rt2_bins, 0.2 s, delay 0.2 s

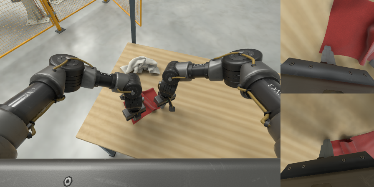R 487 -131 13, 0 1 -100, -47 88 0, 0. L 413 30 14, 0 0 -100, 50 -86 0, 0. Base. Head 0 58. Camera 119 0 747, 53 0 -85, 0 -100 0

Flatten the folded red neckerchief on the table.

0 128 128 128 128 128 128 255 128 128 128 128 128 128 255 128 128 128 128 128
